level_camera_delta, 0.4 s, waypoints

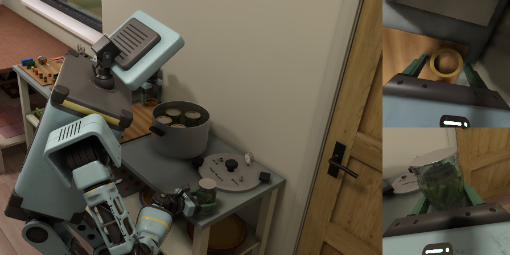R 138 1038 1284, 85 21 49, 49 2 -87, 75. L -144 1056 2121, 0 100 1, 77 0 64, 92. Base. Camera 1082, 4 49 87, 100 -7 0

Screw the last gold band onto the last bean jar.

R500499500500500500495 L499501500499500499471 B500500500
